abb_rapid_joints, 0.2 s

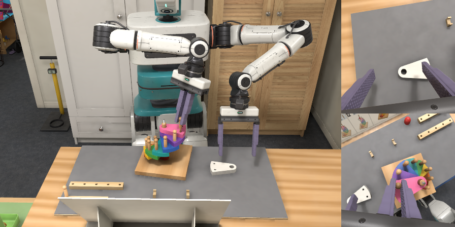R joints 112 0 -99 87 -78 96 -52, 432 11 1024, 17 -25 -95, -70 -71 6, 12. L joints 112 49 -124 119 -105 59 67, 475 211 900, 33 -4 -94, -12 -99 0, 108. Torso joints 360. Base. Camera 1426 -102 1681, -84 7 -53, 9 100 -1
T_ROB_R: MoveAbsJ [112.5,-0.1,-98.9,87.0,-78.3,96.1,-51.7], vmax, fine, tool0;
T_ROB_R: g_MoveTo 11.8;
T_ROB_L: MoveAbsJ [111.8,49.5,-124.2,119.4,-105.2,59.1,66.6], vmax, fine, tool0;
T_ROB_L: g_MoveTo 107.8;
Set_torso [360.3];
Set_base [0.0,0.0,0.0];

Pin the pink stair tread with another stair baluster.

T_ROB_R: MoveAbsJ [112.6,-0.1,-99.8,87.5,-78.2,95.0,-51.5], vmax, fine, tool0;
T_ROB_R: g_MoveTo 0.0;
T_ROB_L: MoveAbsJ [111.7,49.5,-124.2,119.4,-105.3,59.1,66.7], vmax, fine, tool0;
Set_base [0.1,0.0,0.0];
